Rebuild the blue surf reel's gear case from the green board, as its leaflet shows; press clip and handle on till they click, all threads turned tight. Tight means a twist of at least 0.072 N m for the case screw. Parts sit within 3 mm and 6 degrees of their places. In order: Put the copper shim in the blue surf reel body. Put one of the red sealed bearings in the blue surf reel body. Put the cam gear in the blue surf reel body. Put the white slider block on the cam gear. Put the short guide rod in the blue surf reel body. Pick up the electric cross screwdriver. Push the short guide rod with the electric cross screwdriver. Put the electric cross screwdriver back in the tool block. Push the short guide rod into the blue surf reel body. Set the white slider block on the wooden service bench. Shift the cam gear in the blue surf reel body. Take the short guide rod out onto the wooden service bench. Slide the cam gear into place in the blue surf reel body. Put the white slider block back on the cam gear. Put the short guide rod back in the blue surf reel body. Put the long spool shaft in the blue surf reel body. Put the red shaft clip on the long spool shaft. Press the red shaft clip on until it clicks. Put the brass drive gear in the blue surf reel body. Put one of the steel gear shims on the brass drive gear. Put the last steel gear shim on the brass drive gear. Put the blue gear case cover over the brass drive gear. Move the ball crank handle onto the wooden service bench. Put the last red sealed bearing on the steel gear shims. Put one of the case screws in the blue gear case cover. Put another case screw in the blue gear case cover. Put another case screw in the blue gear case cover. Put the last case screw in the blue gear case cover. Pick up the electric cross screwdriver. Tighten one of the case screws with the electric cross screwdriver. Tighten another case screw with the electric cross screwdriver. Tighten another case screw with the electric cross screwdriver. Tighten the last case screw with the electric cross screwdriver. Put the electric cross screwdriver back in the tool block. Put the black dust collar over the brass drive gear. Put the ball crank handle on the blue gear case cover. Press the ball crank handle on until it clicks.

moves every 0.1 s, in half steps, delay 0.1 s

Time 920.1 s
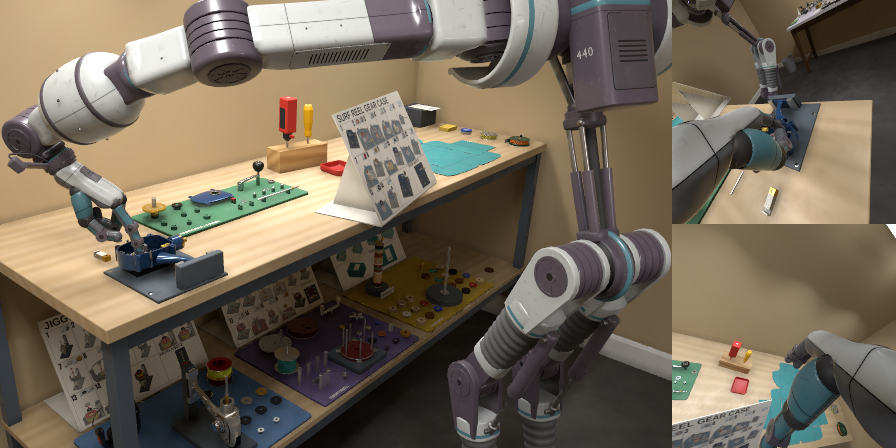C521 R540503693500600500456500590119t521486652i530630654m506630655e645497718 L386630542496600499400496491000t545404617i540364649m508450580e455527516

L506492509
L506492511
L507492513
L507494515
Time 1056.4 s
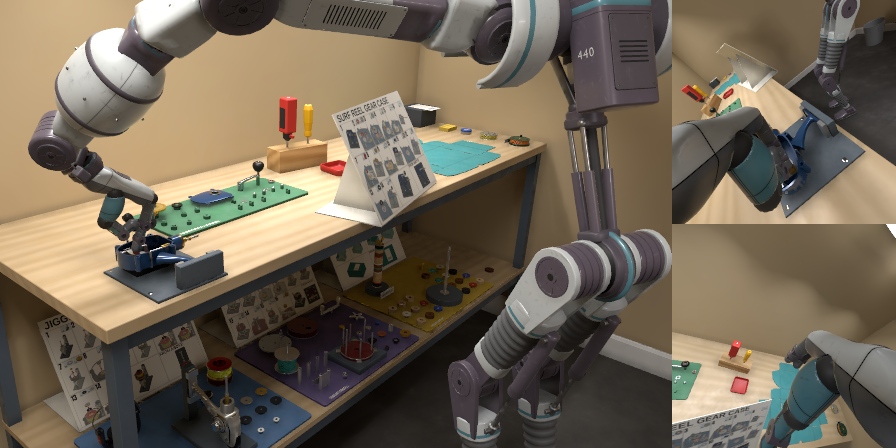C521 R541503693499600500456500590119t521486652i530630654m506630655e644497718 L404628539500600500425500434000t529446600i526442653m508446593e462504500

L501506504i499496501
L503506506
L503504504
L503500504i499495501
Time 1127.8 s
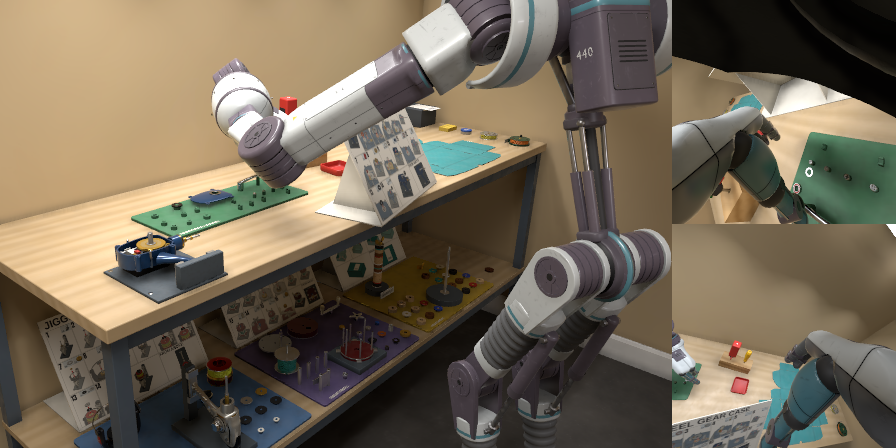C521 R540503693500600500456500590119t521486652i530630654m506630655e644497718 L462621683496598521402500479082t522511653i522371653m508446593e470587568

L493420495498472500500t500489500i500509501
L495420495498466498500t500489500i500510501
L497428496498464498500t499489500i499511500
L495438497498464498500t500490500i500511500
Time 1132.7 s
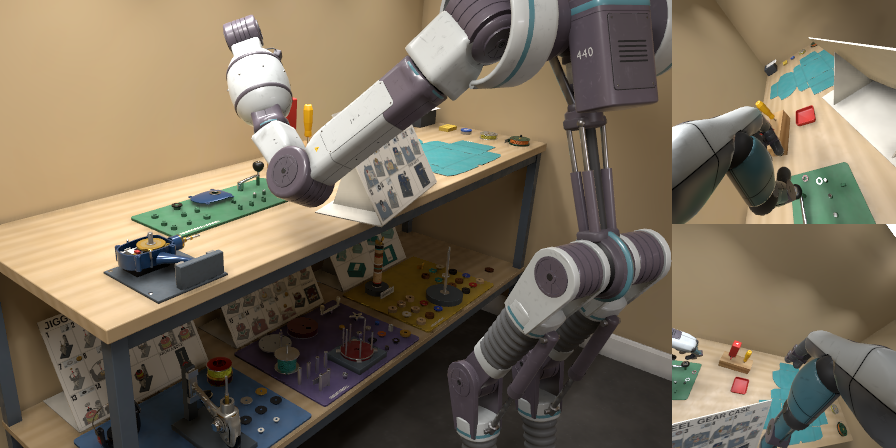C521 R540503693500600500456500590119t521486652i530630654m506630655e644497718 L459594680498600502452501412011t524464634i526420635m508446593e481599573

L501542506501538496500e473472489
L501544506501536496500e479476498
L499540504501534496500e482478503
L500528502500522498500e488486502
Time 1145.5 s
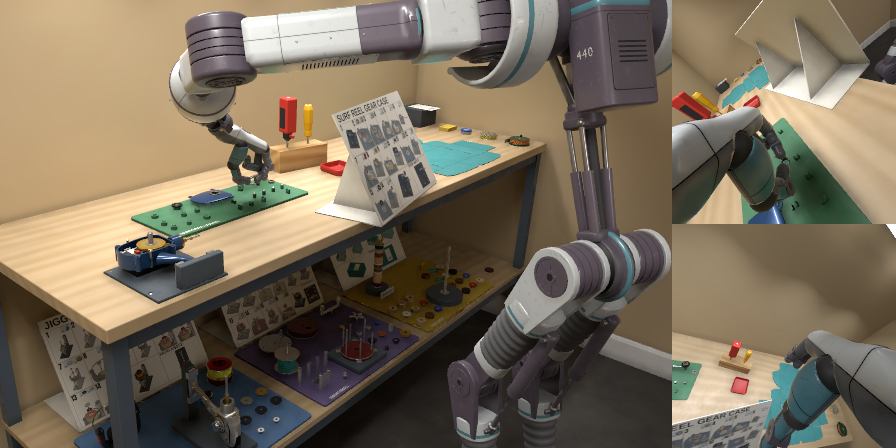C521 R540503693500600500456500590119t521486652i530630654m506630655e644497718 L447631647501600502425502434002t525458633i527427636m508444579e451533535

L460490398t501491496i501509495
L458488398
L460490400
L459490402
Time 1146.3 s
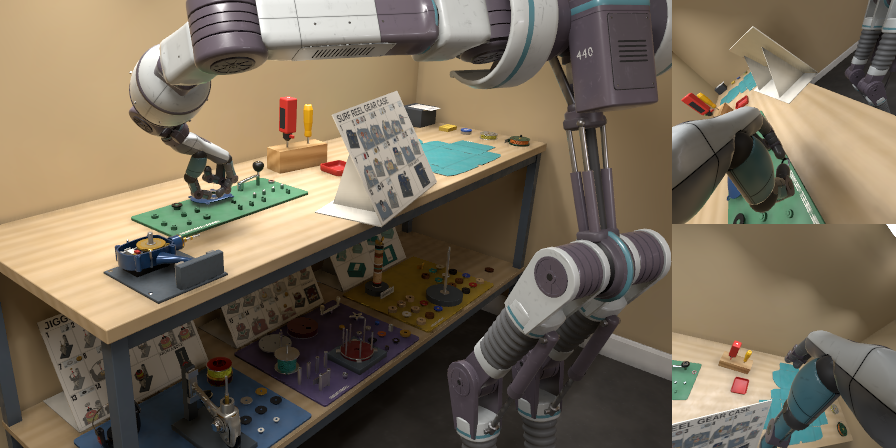C521 R540503693500600500456500590119t521486652i530630654m506630655e644497718 L430626603502600502424503435002t525458634i527427636m508444579e458522507

L460492400e520482455
L458490400t501494497i501506496m500500499e522486457
L458490400t501493497i501507496
L460490398t500492497i501508496
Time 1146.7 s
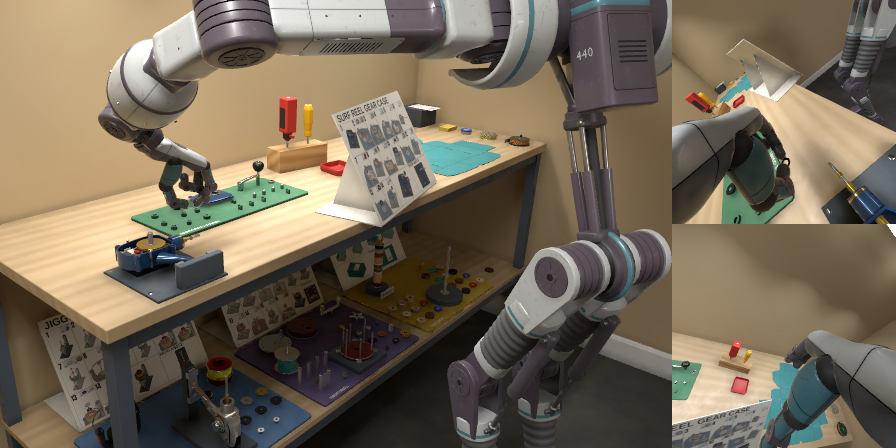C521 R540503693500600500456500590119t521486652i530630654m506630655e644497718 L421624582502600502424503435002t525459634i527427635m508444579e463517497

L462494397t501491496
L461494404
L463494411i502509496
L470496426
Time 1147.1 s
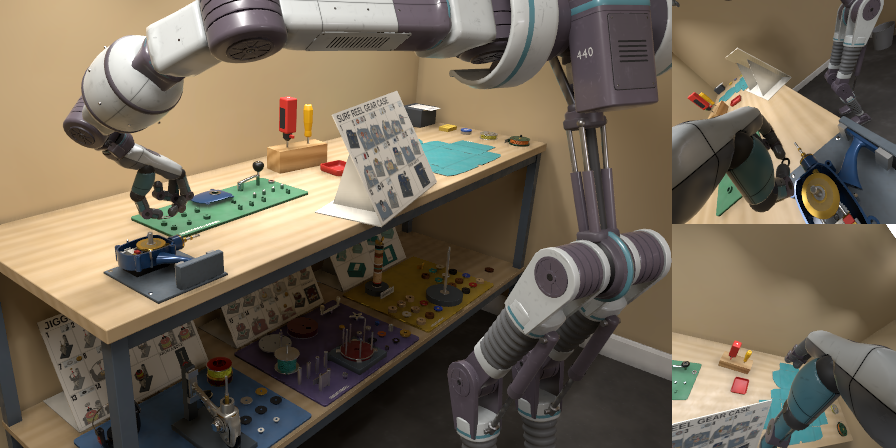C521 R540503693500600500456500590119t521486652i530630654m506630655e644497718 L413622560502600502424503435002t525458634i527427636m508444578e467514491

L478498447
L488500472e503502495
L496502489t501492497i501507496e503506495
hold
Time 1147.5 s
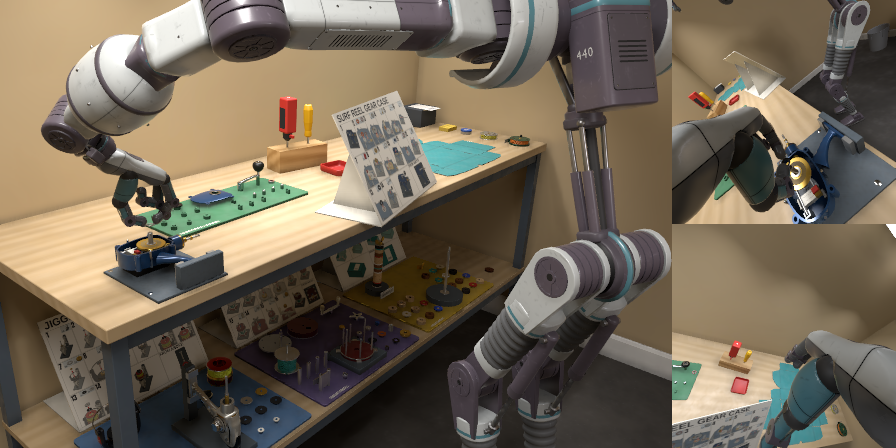C521 R540503693500600500456500590119t521486652i530630654m506630655e644497718 L409622550503600502424503435002t525458634i527428636m508444578e468513489

hold
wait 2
Lt501495497i501505497
Lt500496498m500500501
hold
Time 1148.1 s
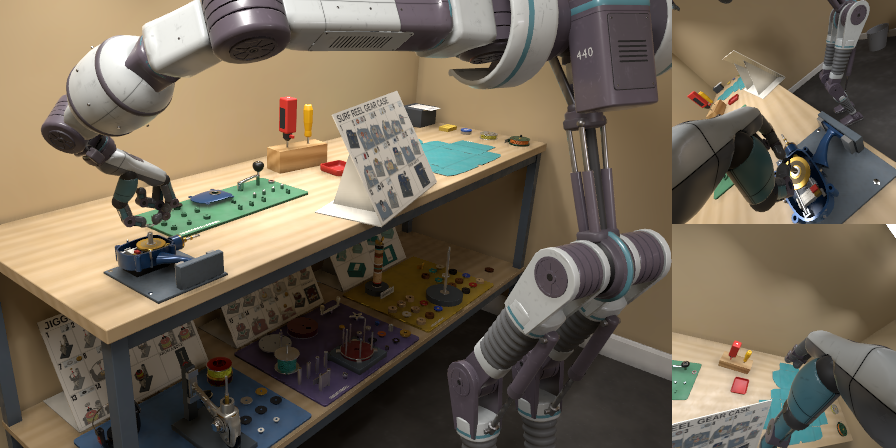C521 R540503693500600500456500590119t521486652i530630654m506630655e644497718 L409622550502600502424503435002t525458634i527427636m508444578e468514489

Li500504498
L500502500
L500510500
L500516500
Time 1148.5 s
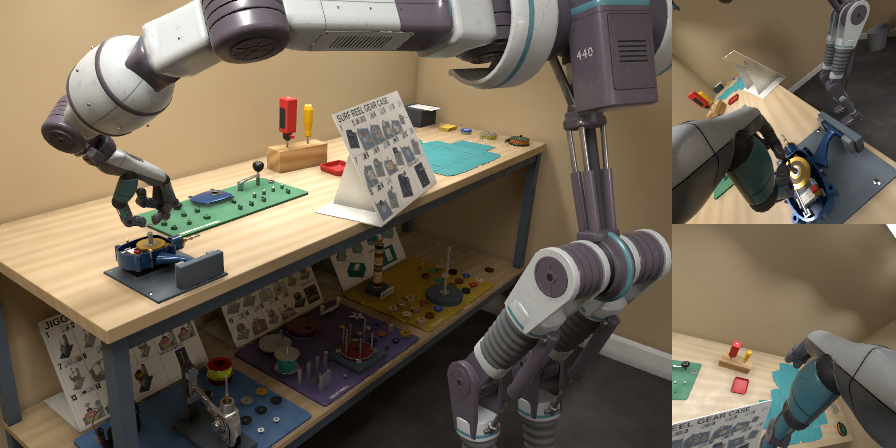C521 R540503693500600500456500590119t521486652i530630654m506630655e644497718 L409622550502600502424503435002t524459634i527428636m508444579e468514489

L500516500
L500512500500500502500
L500512500
L500510500
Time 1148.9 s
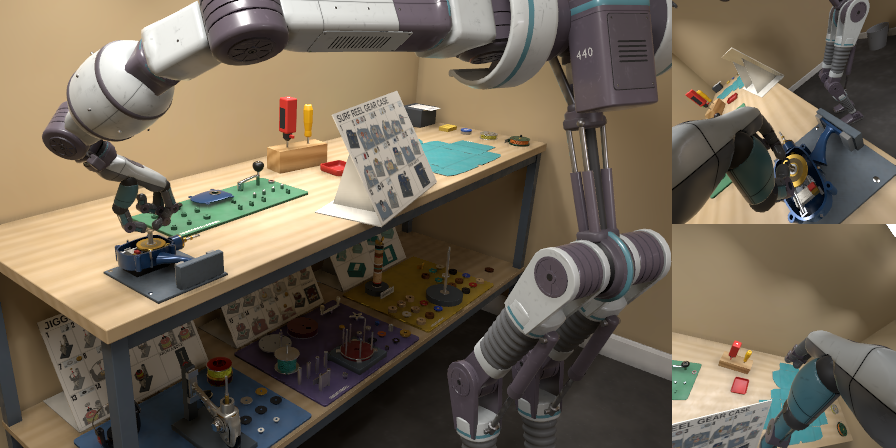C521 R540503693500600500456500590119t521486652i530630654m506630655e644497718 L408625550502600502424503435002t524459634i527428636m508444579e467514490

L500506500
hold
hold
hold
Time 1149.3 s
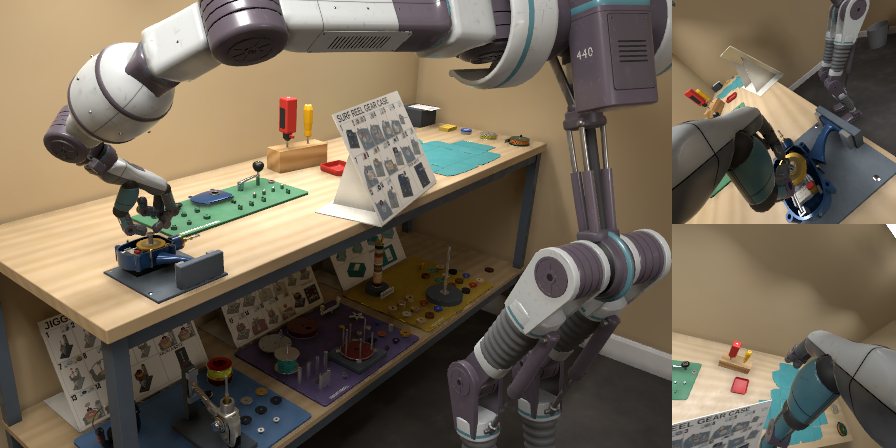C521 R540503693500600500456500590119t521486652i530630654m506630655e644497718 L408627550502600502424502435002t524459634i527428636m508444579e467515491

L500508500
L500516500
L500518500
L500514498
L500510500
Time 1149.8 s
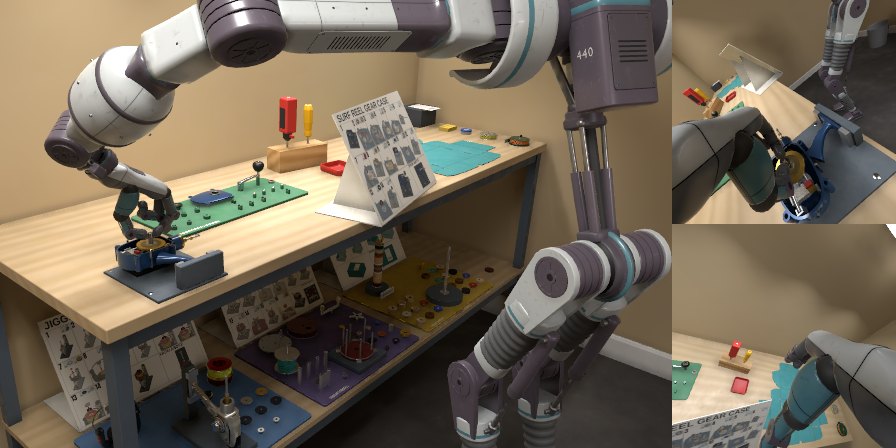C521 R540503693500600500456500590119t521486652i530630654m506630655e644497718 L409629550502600502424502435002t524459634i527428636m508444579e466515492

L500506500t501497498i501503498m500500501
L500504500t500499499i500501499m500500501
Lt500501500i500499500m500500499
Lm500500499
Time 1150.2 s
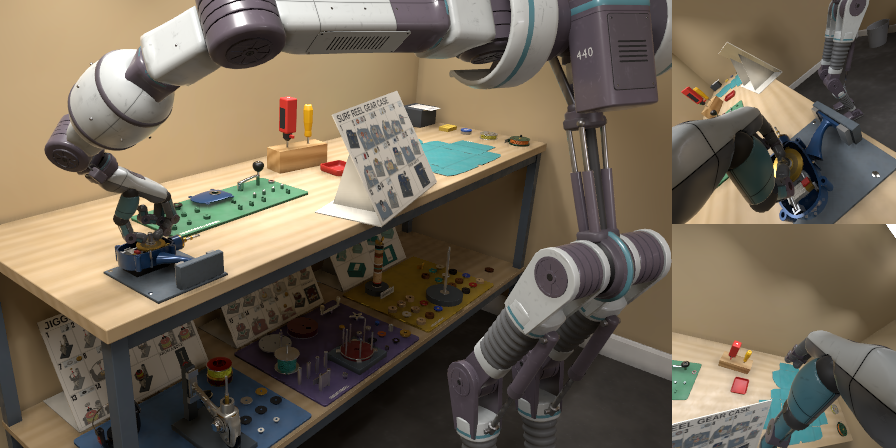C521 R540503693500600500456500590119t521486652i530630654m506630655e644497718 L408631550502600502424502435003t524459634i527428635m508444580e466516493

Lt500502500i500499500
Lt500503500i500496500m500501504
Lt500504500i499494500m500500507
Lt500502500i499495500m500500507
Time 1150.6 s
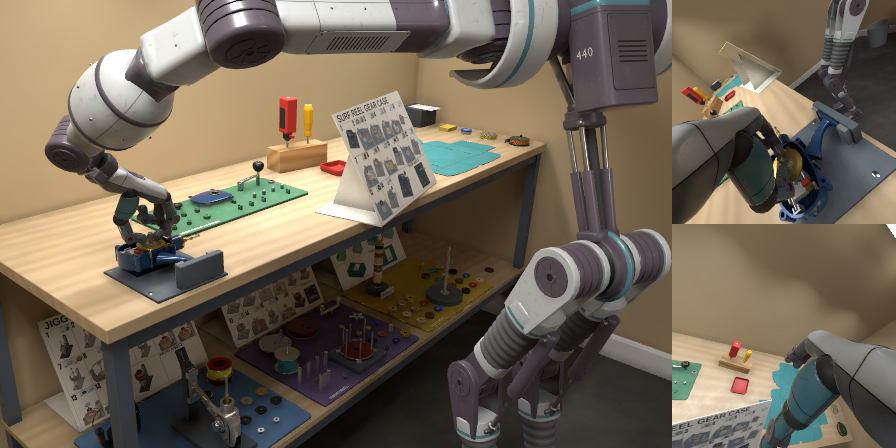C521 R540503693500600500456500590119t521486652i530630654m506630655e644497718 L408631550502600502424502435005t524461634i527426635m508445579e465516493

Lm500500508
Lm500500507
L500498500m500501506
L500494500m500500503
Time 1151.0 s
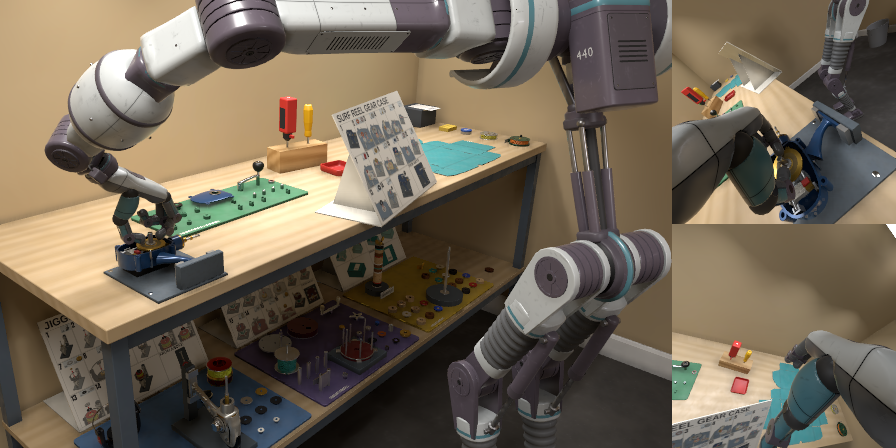C521 R540503693500600500456500590119t521486652i530630654m506630655e644497718 L408631550502600502424502435009t524463634i526421636m508445589e466516493

L500488500
L500476500m500500501
L500464500
L502444498
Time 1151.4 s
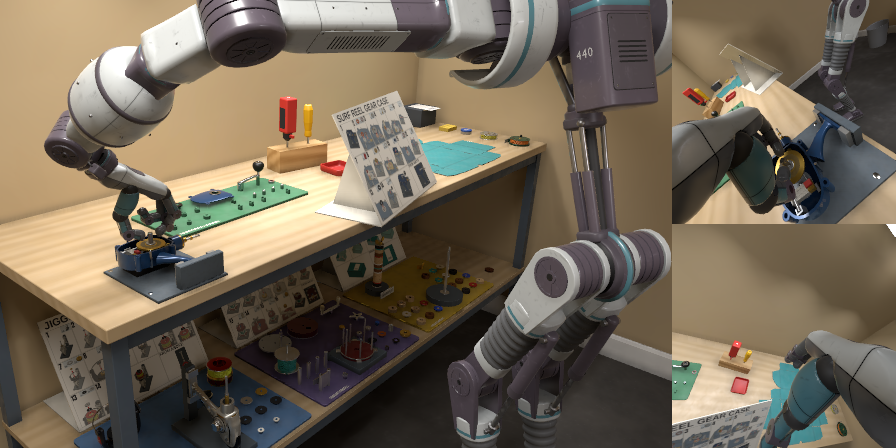C521 R540503693500600500456500590119t521486652i530630654m506630655e644497718 L408628550501600502424502435009t524463634i526421636m508445592e466515492

L502432500
L500450500e513494481
L500478500
hold
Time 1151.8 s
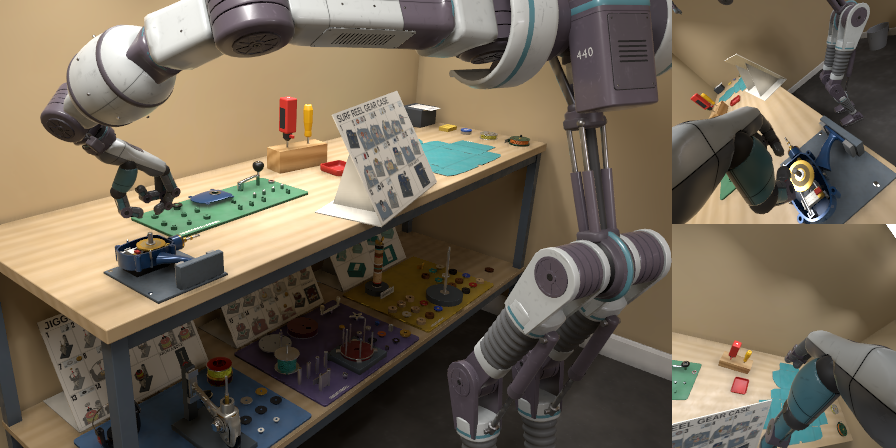C521 R540503693500600500456500590119t521486652i530630654m506630655e644497718 L409616550501600502424502435009t524463634i526421636m508446593e470512487

hold
hold
hold
hold
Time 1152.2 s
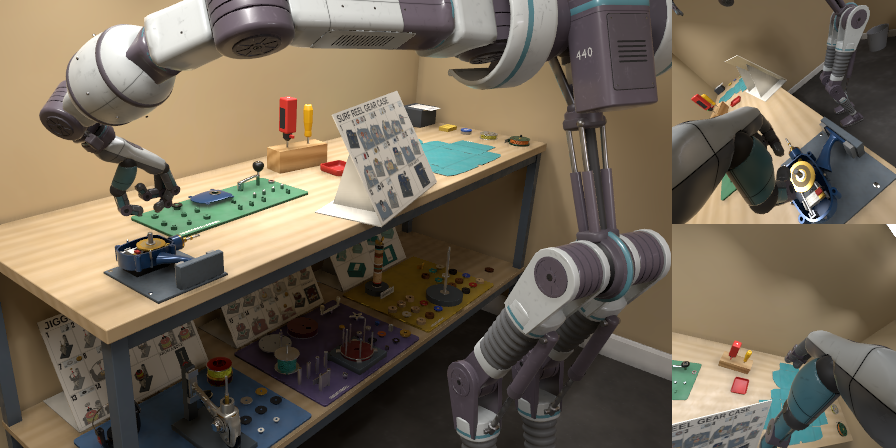C521 R540503693500600500456500590119t521486652i530630654m506630655e644497718 L408616550502600502424502435009t524463634i526421636m508446593e470512486

Lt500503505i500496506m500500505
Lt500517515i499480516m499495525
Lt499535520i501463519m498469551
Lt501544513i503457511m500441553
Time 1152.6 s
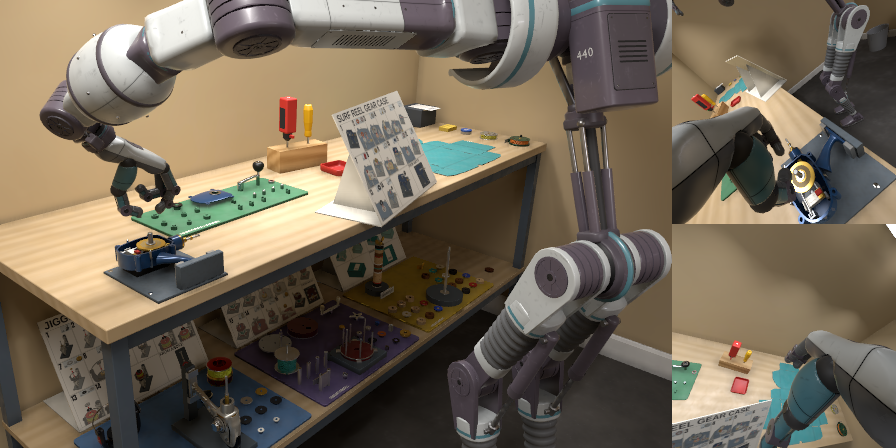C521 R540503693500600500456500590119t521486652i530630654m506630655e644497718 L409616550502600502424502435016t524467640i525415643m508446601e470512486

Lt499534504i507471502m501431535
Lt498518498i507487498m503458512
Lt497507498i505497499m502477501
Lt498503499m501491499
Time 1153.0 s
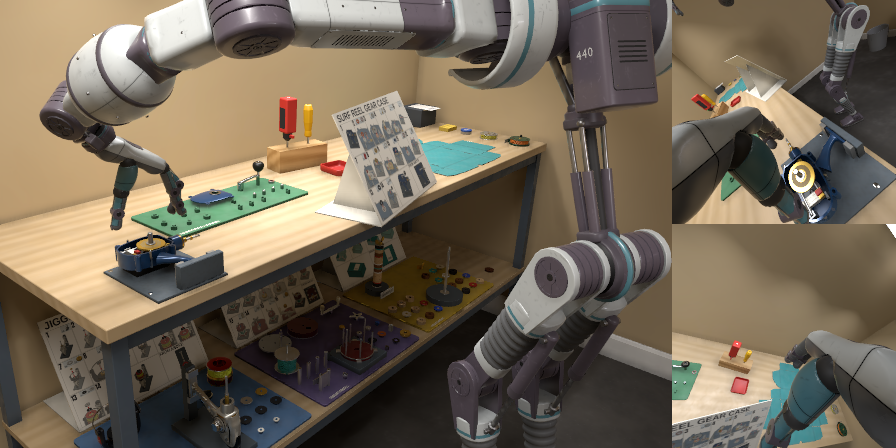C521 R540503693500600500456500590119t521486652i530630654m506630655e644497718 L409616550502600502424502435115t523511653i531373655m508379655e470512486

hold
hold
Lm500499500
hold
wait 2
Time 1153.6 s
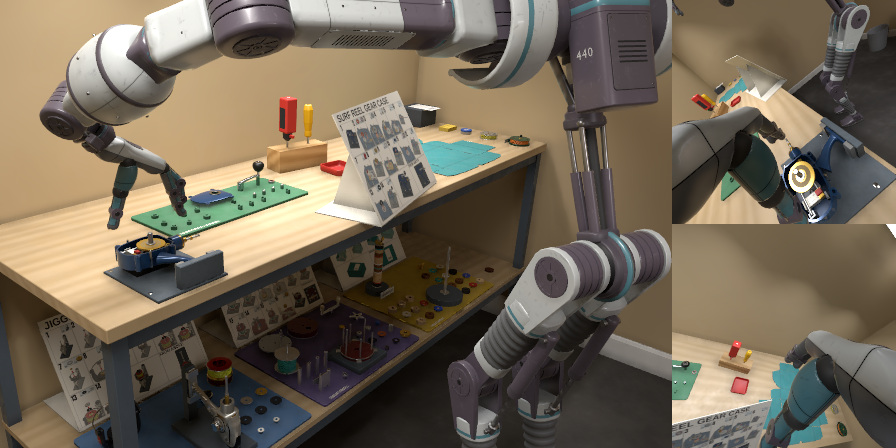C521 R540503693500600500456500590119t521486652i530630654m506630655e644497718 L409616550502600502424502435119t521514652i533375655m509369654e470512486

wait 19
Le497492505
Le494486509
L500500500e492484512
Le496484509
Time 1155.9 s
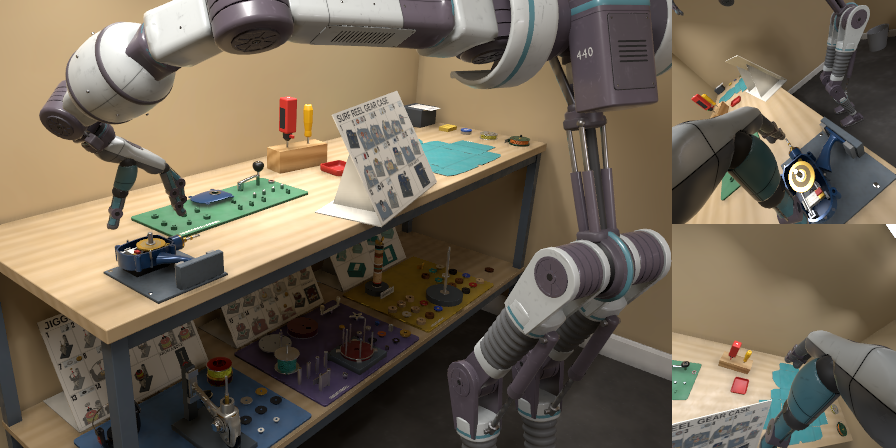C521 R540503693500600500456500590119t521486652i530630654m506630655e644497718 L409616550502600502424502435119t521514652i533375655m509369654e469510487

Le494486509
Le496486509
Le494484511
L500500502
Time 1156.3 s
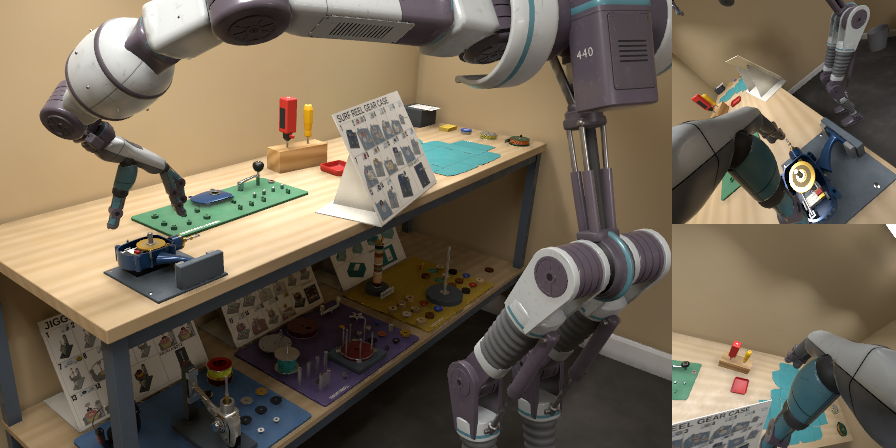C521 R540503693500600500456500590119t521486652i530630654m506630655e644497718 L409616550502600502424502435119t521514652i533375655m509369654e468507489

L498498502e494486511
Le494484513
Le494482513
hold
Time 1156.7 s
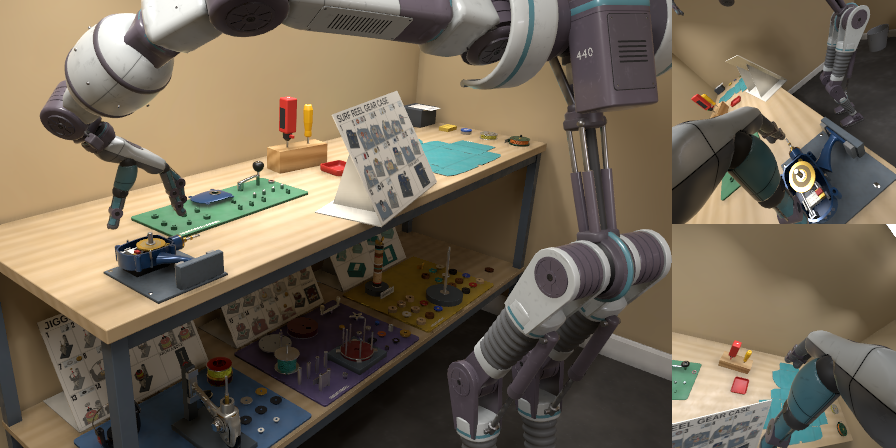C521 R540503693500600500456500590119t521486652i530630654m506630655e644497718 L409616550502600502424502435119t521514652i533375655m509369654e467503492

Le496484511
L500500500
Le494484513
Le493484516
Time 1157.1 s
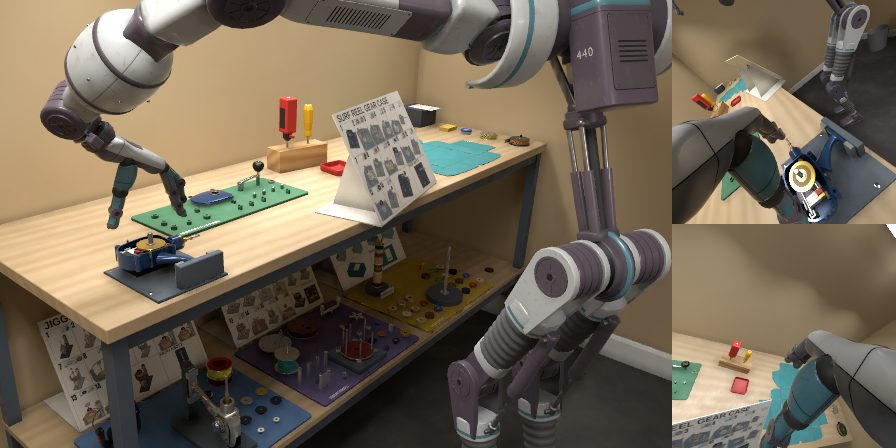C521 R540503693500600500456500590119t521486652i530630654m506630655e644497718 L409616550502600502424502435119t521514652i533375655m509369654e466501494

Le495482515
Le495484515
L500498502
Le494488513
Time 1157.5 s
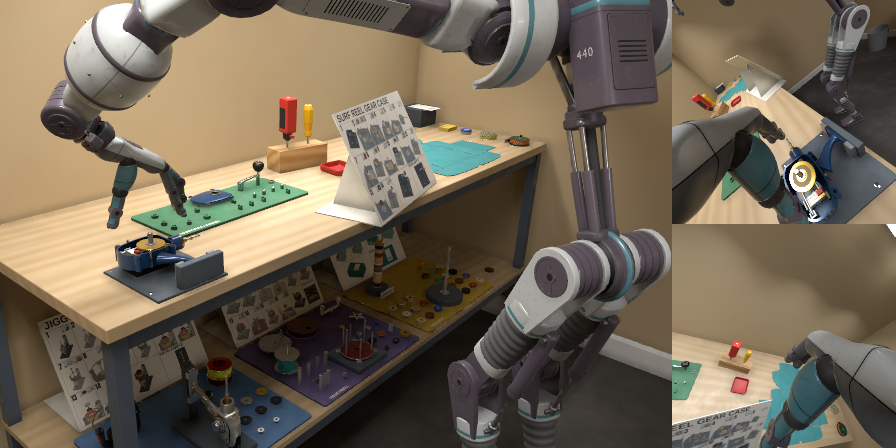C521 R540503693500600500456500590119t521486652i530630654m506630655e644497718 L409616550502600502424502435119t521514652i533375655m509369654e465497497

Le493484518
Le494482520
Le494484520
L498500502500502500500e495488517
